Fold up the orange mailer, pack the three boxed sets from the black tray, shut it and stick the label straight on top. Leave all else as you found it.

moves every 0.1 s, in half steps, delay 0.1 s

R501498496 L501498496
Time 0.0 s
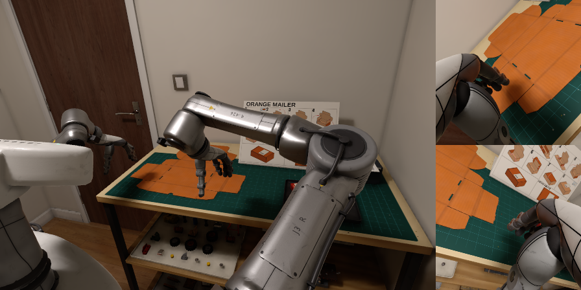C524 R493603414500600500556500583104t509490633i525612635m507613635r489613631e553555348 L404609464500600500444500417104t509510633i525388635m507387635r489387631e320605411

R501494498 L501494498
R499482497e499486502 L499482497e502484501
R499468496e499470502 L499466496e500470500
R499454496e499460502 L499452496e502456501
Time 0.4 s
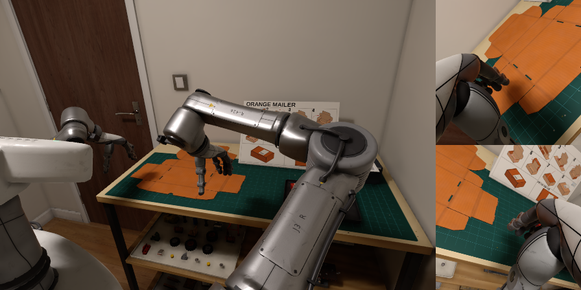C524 R493599414500600500556500583104t509490633i525612635m507613635r489613631e553551348 L404606464500600500444500417104t509510633i525388635m507387635r489387631e320601412

R501446496e497456501 L501444496e503450503
R501448498e497456501 L501448498e501452503
R501456498e499460502 L501456498e502458501
R501458498e499460502 L501456498e502458501
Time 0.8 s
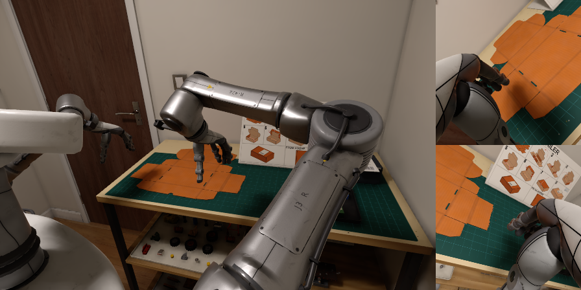C524 R493589414500600500556500583104t509490633i525612635m507613635r489613631e553541347 L404596464500600499444500417104t509510633i525388635m507387635r489387631e321591412

R501454496e499460502 L501454496e502456501
R501458496e499462502 L499456496e500458500
R501460496e499464502 L499460496e500462500
R501460498e499464502 L501460498e502462501
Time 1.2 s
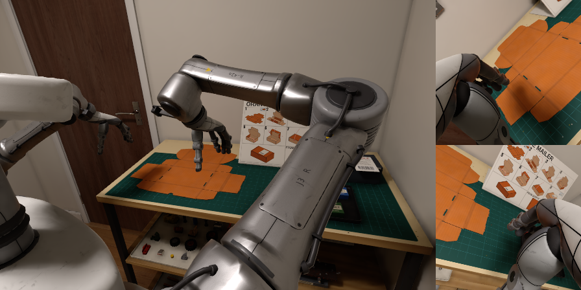C524 R493580414500600500556500583104t509490633i525612635m507613635r489613631e553533347 L404587464500600499444500417104t509510633i525388635m507387635r489387631e320582412

R501460498e499464502 L501460498e502462501
R499470496e501468504 L501468496e500468500
R499482496e501480504 L499482496e501482498
hold
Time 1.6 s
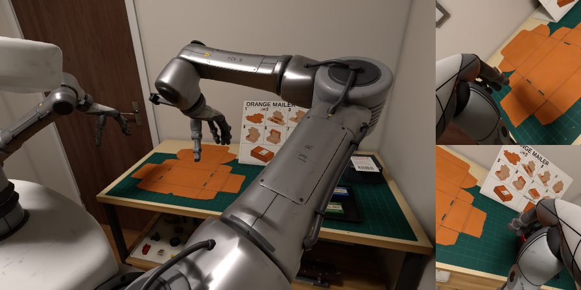C524 R493574414500600500556500583104t509490633i525612635m507613635r489613631e553526348 L404580464500600500444500417104t509510633i525388635m507387635r489387631e320576411

hold
hold
hold
hold
R501498496 L501496496 B499504506
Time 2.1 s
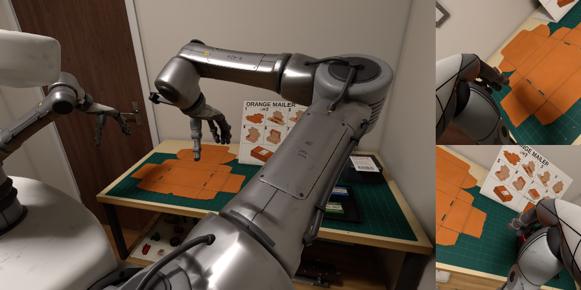C524 R493574414500600500556500583104t509490633i525612635m507613635r489613631e553526348 L404581464500600499444500417104t509510633i525388635m507387635r489387631e320576411

B496513521
B493524539
B489533553
B487538561
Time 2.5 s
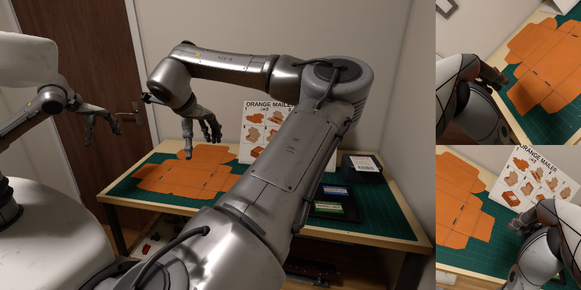C524 R478574421499600500549501587104t509490633i525612635m507613635r489613631e538526363 L385580464500600500451500413104t509510633i525388635m507387635r489387631e300576402

B487538563
B488535559
B491528547
B495518530
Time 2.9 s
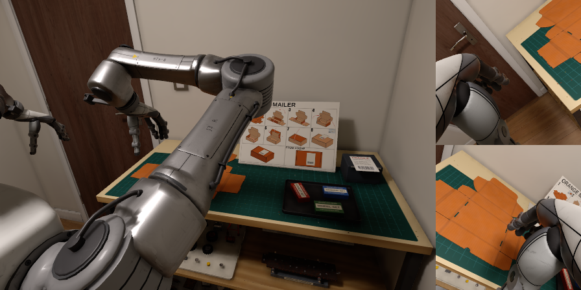C524 R437574431501600499533500594104t509490633i525612635m507613635r489613631e511526383 L338581457501600500467500406104t509510633i525388635m506387635r489387631e270576383

hold
hold
hold
hold
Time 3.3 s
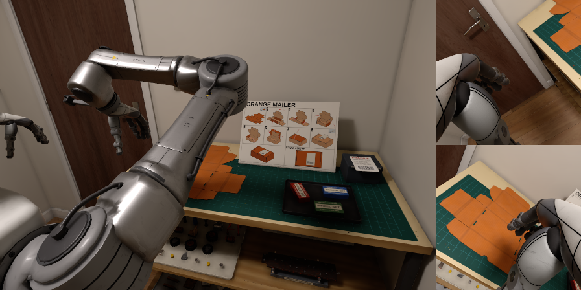C524 R431574432500600500530500595104t509490633i525612635m507613635r489613631e508526386 L331580455500600500470500404104t509510633i525388635m507387635r489387631e266575380

hold
hold
hold
hold
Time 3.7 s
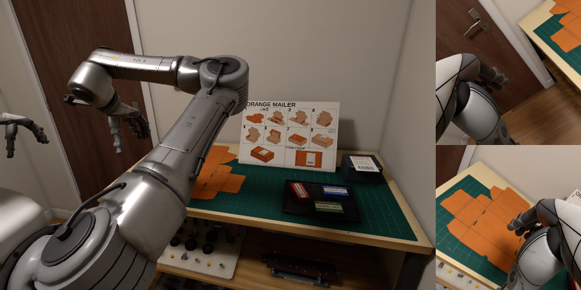C524 R430574432500600500530500596104t509490633i525612635m507613635r489613631e507526386 L330581455501600500471500404104t509510633i525388635m507387635r489387631e266576380

hold
hold
hold
R499500496499500502500
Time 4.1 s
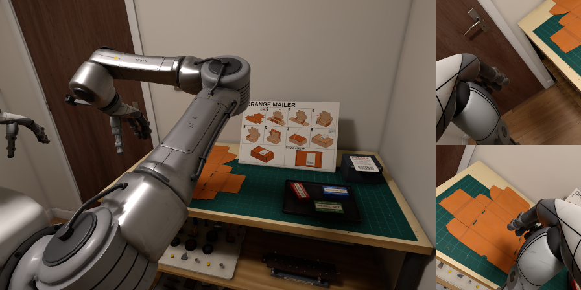C524 R431574432500600500530500596104t509490633i525612635m507613635r489613631e508526386 L331580455500600500470500404104t509510633i525388635m507387635r489387631e266576380

R494504492497500508500
R486508487495502515500e504508501
R476514479489504526500e506510500
R464516470485508537500e513516498
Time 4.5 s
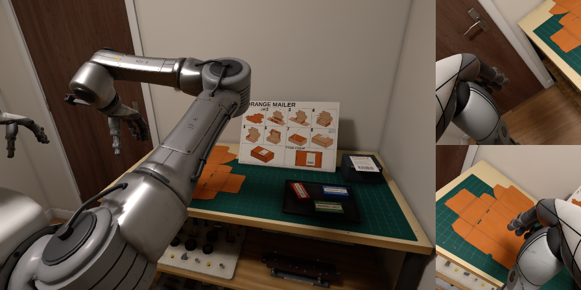C524 R428575431492600497530506595104t509490633i525612635m507613635r489613631e509527386 L331581455500600500470500404104t509510633i525388635m507387635r489387631e266576380

R452516462479510548500e520524498
R442510454471516558500e524528498
R435498450464522566500e527532497
R432484447455530575500e532538494
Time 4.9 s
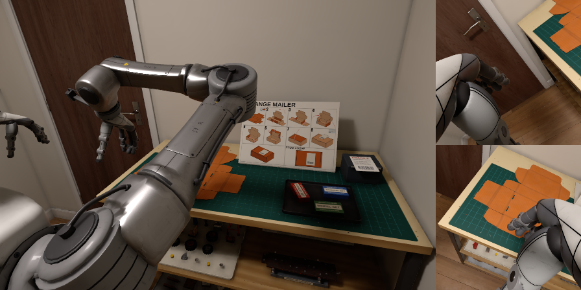C524 R415578422456588483532533589104t509490633i525612635m506613635r489613631e513532385 L331580455500600500470500404104t509510633i525388635m507387635r489387631e266576380

R431466448444538582500e534544493
R434444458434546587500e537544490
R445420475424552590500e541548487
R463402498413560592500e543558485
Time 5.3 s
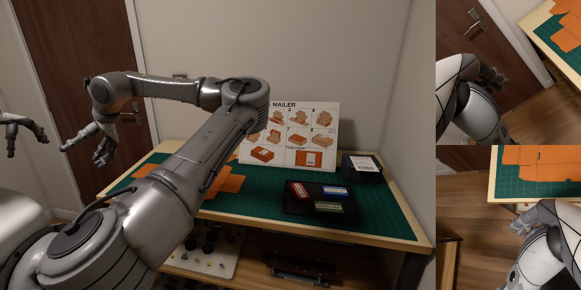C524 R398567412411538476520581555104t509490633i525612635m506613635r489613631e520539383 L331581455501600500470500404104t509510633i525388635m507387635r489387631e266576380

R486390527399566594500e542558483
R517388561391568595500e543560479
R549398591384570597500e542562477
R580420617379572598500e541560474
